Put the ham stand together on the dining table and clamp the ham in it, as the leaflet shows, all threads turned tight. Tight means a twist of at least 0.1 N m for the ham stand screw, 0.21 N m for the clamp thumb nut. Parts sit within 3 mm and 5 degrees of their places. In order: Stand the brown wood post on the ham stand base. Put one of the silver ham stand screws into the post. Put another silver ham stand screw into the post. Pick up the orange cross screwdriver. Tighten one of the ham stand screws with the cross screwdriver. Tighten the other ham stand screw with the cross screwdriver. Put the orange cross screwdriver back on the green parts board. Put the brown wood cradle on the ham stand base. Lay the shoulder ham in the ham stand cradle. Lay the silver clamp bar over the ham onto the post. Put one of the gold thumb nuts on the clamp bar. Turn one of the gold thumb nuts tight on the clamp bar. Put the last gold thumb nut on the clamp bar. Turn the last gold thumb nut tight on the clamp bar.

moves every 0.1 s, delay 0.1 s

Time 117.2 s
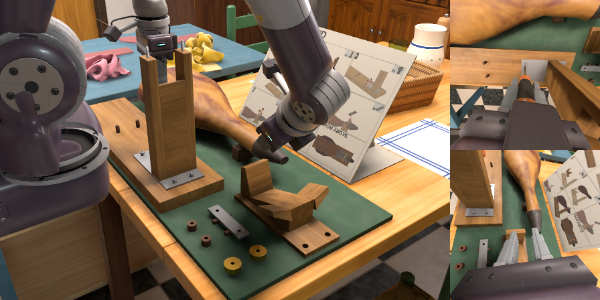C530 R521598434480567572578466553030e495504379 L464593473499600499512499401030e430476459

L500500502501560499500
L501499502501559499500
L501499501500559498500
L501499500500559499500
L502499500500559499500
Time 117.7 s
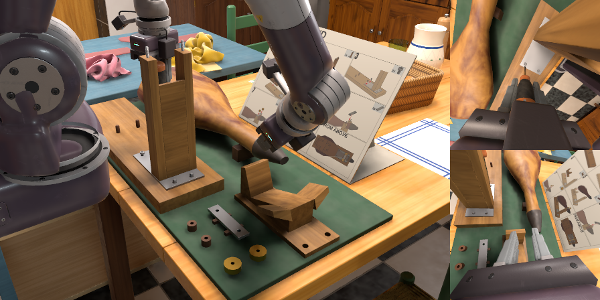C530 R521598434480567572578466553030e495504379 L464593474499600501416500446030e431476459

L501499499499559499500
L501499499499559499500
L502499498499559499500
L502499498499560499500
L502499498498555498500
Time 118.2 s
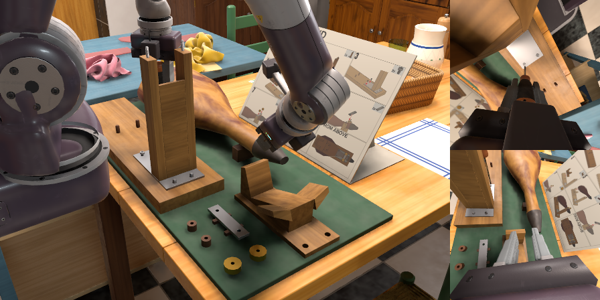C530 R521598434480567572578466553030e495504379 L465593474498600502415498552030e431477458

L501499498498534498500
L501499498498512498500
hold
hold
L500496499
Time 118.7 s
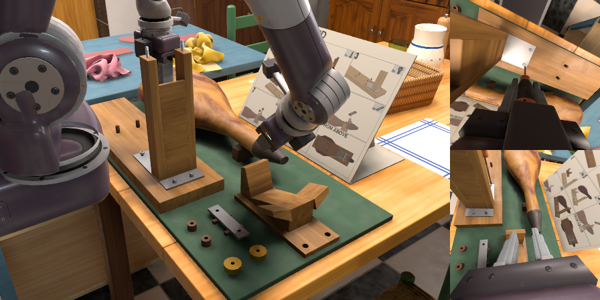C530 R521598434480567572578466553030e495504379 L465593474499600501427498569030e431477458

L499493500498496498500
L498494500499478499500
L497497500500459500500
L497499500500450500500
L497500499500448500500
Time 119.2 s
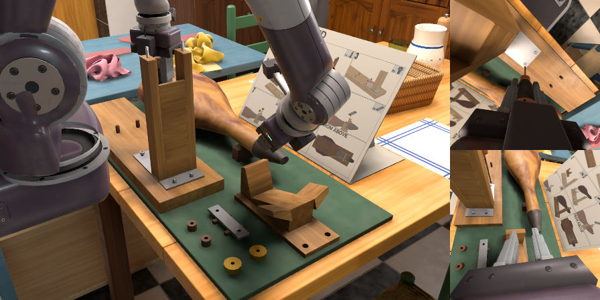C530 R521598433480567572578466553030e495504379 L465591474500600500403500523030e429475459

L497499499500448500500
L497499499500448500500
L497499498500448501500
L498499498500448501500
L499499498500449500500
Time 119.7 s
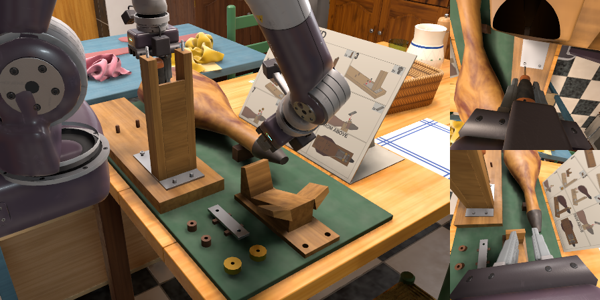C530 R521598433480567572578466553030e495504379 L464591473500600500434500425030e429475458

L499499498500449500500
L499500497500448500500
L499500497500448500500
L499500498500448500500
L500500499500448500500
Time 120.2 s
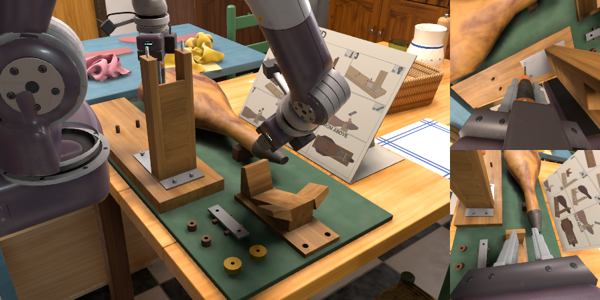C530 R521598433480567572578466553030e495504379 L464592472499600500525500403030e429475458

L501500499500448500500
L501500498500452500500
L500500499500470499500
L499501499
L498501500500498500500
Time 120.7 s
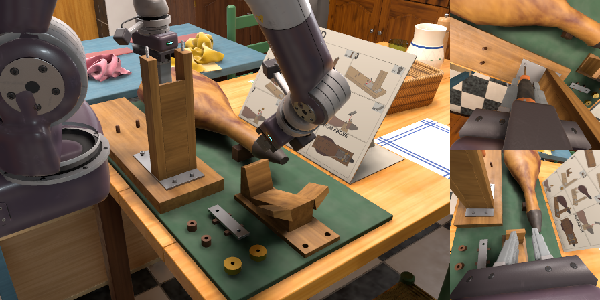C530 R521598433480567572578466553030e495504379 L464593472500600500573500432030e430476458

L498502500500504500500
L499501500500525500500
L498501501500547500500
L497500502500557500500
L497500502501559500500
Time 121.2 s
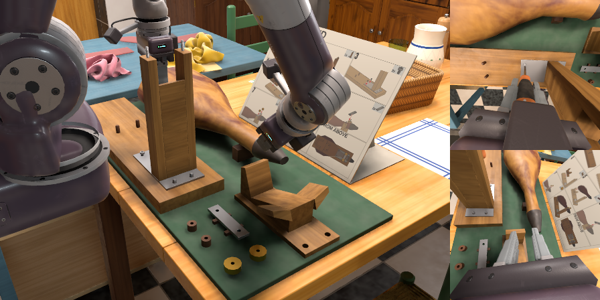C530 R522598433480567572578466553030e495504379 L464593472500600499523498403030e430476459

L498499502502559500500
L499499503502559500500
L499499504502560500500
L500499504502560499500
L501499503501559499500
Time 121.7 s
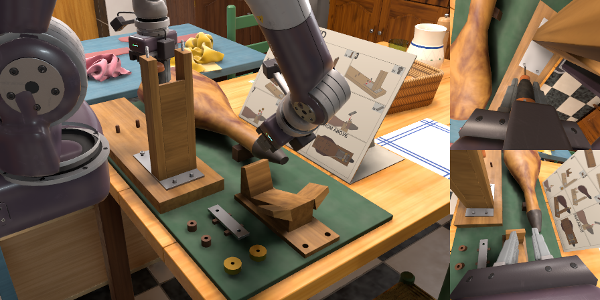C530 R521598434480567572578466553030e495504379 L464594474499600500416500446030e430476459

L501499501500559499500
L501499500500559499500
L501499500500558499500
L502499500500558499500
L503499500500555499500
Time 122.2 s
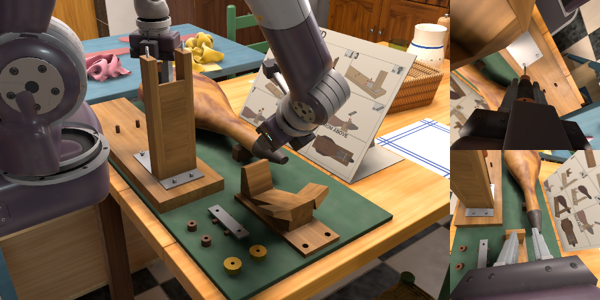C530 R521598434480567572578466553030e495504379 L464594474499600500409499542030e431477459

L502499499500535498500
hold
hold
L498499500499500501500
hold
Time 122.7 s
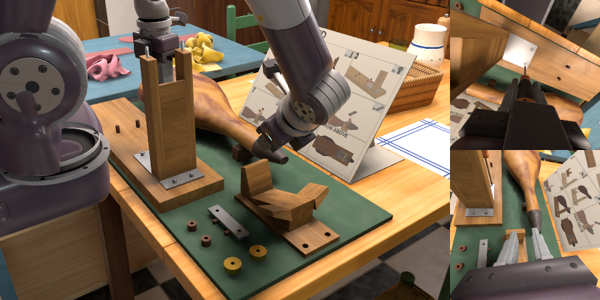C530 R521598434480567572578466553030e495504379 L465593474501600500426500568030e431477459

hold
L499496499
L499493499
L499491499
L499492499500496500500
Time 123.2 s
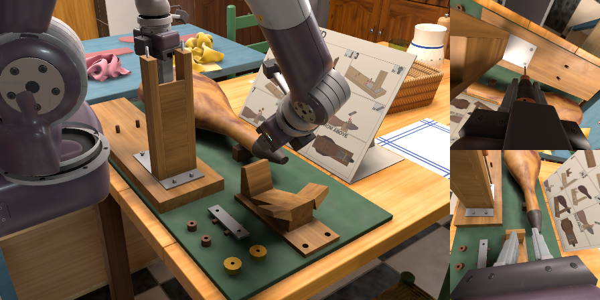C530 R521598433480567572578466553030e495504379 L465591474500600500426500568030e429476458

L498496497500475500500
L497499495500453500500
L497500496500443500500
L498500498500442500500
L499500500500441500500
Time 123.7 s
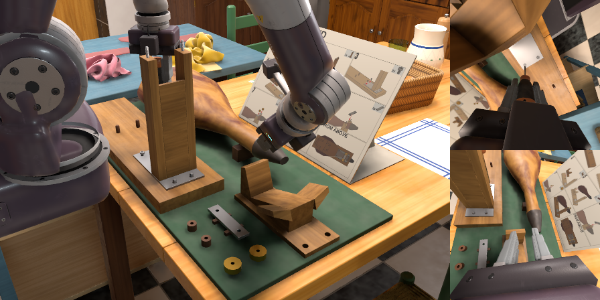C530 R521598433480567572578466553030e495504379 L465591472500600500402500482030e429475457

Re499500500 L499500500500441500500e505499501
L499500500500441500500
L500500500500441500500
L500499500500441500500
L499499500500441500500
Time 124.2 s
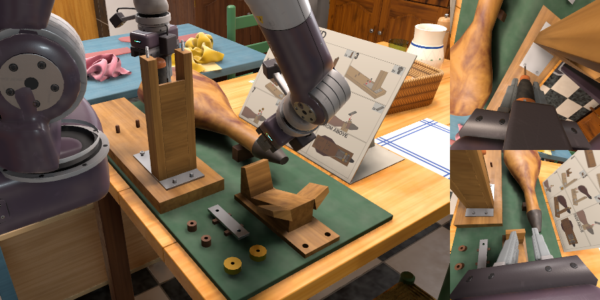C530 R522598434480567572578466553030e495504379 L465591473500600500473500404030e430475458

L499500500500441500500
L499500500500440500500
L499499500500441500500
L499499500500445500500
L499500500500466500500
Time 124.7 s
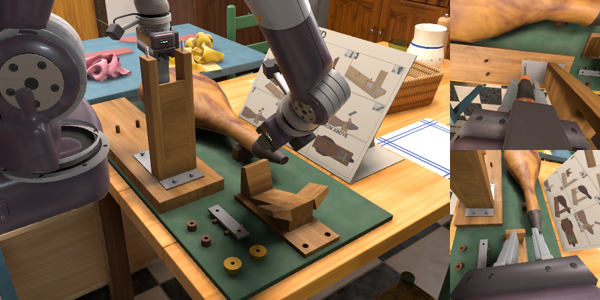C530 R522598434480567572578466553030e495504379 L465591473499600500565500424030e430475458

L499500500500488500500
hold
hold
L499500499
L500501499
L500502500500499500500
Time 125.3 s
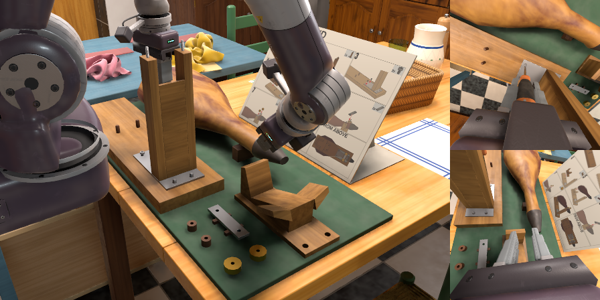C530 R521598433480567572578466553030e495504379 L465592473499600500573500432030e431475458

L500502500
L499502500500500499500
L499502500500505499500
L499503500500525499500
L500504499500547500500
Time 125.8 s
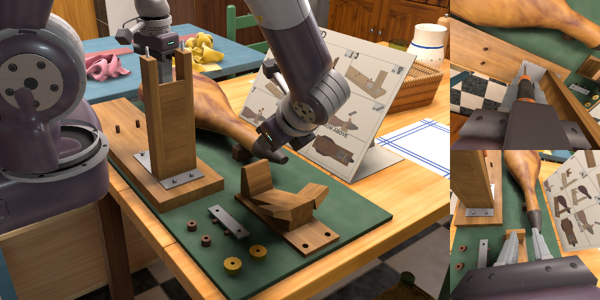C530 R521598433480567572578466553030e495504379 L465593473500600500568500427030e431476459

L500504499500557500500
L499504499500559500500
L497503499500560500500
L497502499500560500500
L497502499500560500500
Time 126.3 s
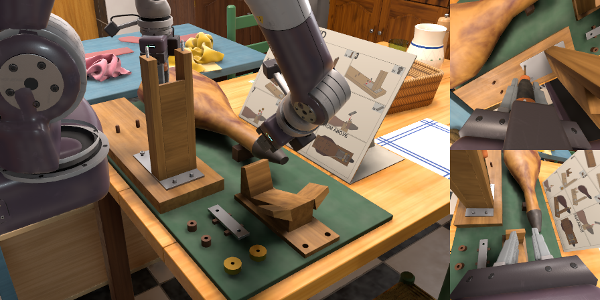C530 R522598433480567572578466553030e495504379 L465593472500600500459500409030e431476458

L497502499500561501500
L497502500500560501500
L497502500500560500500
L497501500500560500500
L498501500501560500500
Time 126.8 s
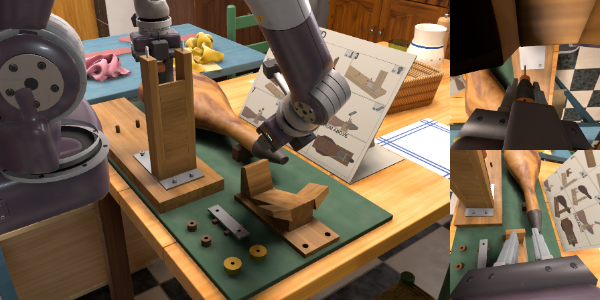C530 R522598434480567572578466553030e495504379 L465593472500600500401500487030e431476459

L498501500501559500500
L498501501500555500500
L499501501500535500500
L499501500500513500500
hold
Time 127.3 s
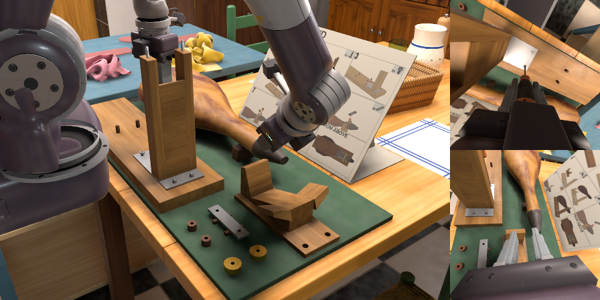C530 R522598433480567572578466553030e495504379 L464593473500600500426500568030e431476459

hold
L499497500
L499494500500495499500
L499494500500475500500
L499497499501453500500
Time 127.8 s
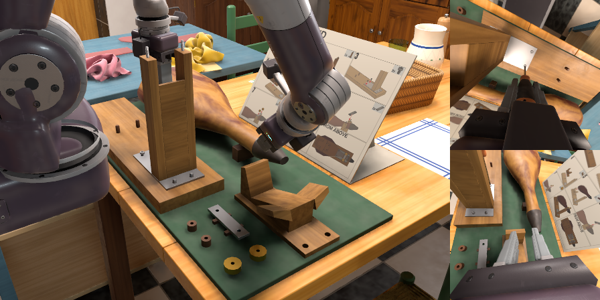C530 R522598434480567572578466553030e495504379 L465592473501600500422501562030e430475458

L500499499501443500500
L500499499500441500500
L499499500500441500500
L499499500500441500500
L500499500500441500500
